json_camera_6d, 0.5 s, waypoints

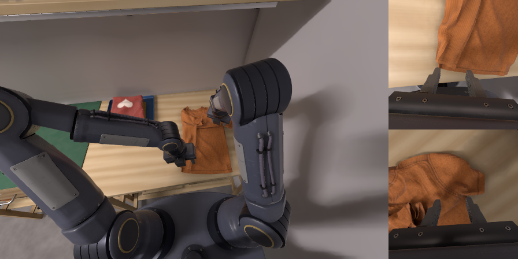R 132 -41 771, 14 29 95, 91 34 -24, 49. L -33 137 609, 19 53 83, 98 -19 -11, 50. Base. Head -7 54. Camera 1451, 0 -58 -81
{"right": {"position": [0.132, -0.041, 0.771], "rotation": [0.389, -0.895, 0.220, 0.911, 0.338, -0.236], "gripper": 0.049}, "left": {"position": [-0.033, 0.137, 0.609], "rotation": [-0.100, -0.829, 0.551, 0.976, -0.189, -0.107], "gripper": 0.050}, "base": [0.000, 0.000, 0.000], "head": [-0.119, 0.949]}

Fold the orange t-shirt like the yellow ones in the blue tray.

{"right": {"position": [0.152, -0.059, 0.751], "rotation": [0.419, -0.883, 0.213, 0.896, 0.364, -0.254], "gripper": 0.046}, "left": {"position": [-0.025, 0.138, 0.604], "rotation": [-0.100, -0.838, 0.536, 0.986, -0.156, -0.060], "gripper": 0.046}, "base": [0.000, 0.000, 0.000], "head": [-0.119, 0.949]}
